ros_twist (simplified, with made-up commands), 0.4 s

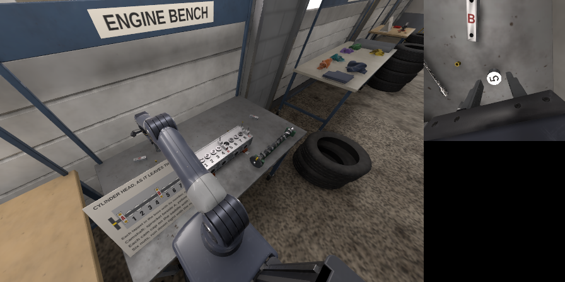R 712 -4 59, 0 0 -100, 100 0 0, 51. Base. Head -40 48. Camera 3 102 778, 51 -43 -74, -65 -76 0

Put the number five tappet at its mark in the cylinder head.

twist: {linear: {x: 0.000, y: -0.008, z: -0.019}, angular: {x: 0.00, y: 0.00, z: 0.00}}
gripper: {position: 0.051}
cmd_vel: {linear: {x: 0.000, y: 0.000}, angular: {z: 0.000}}
head: {pan: 0.00, tilt: 0.00}
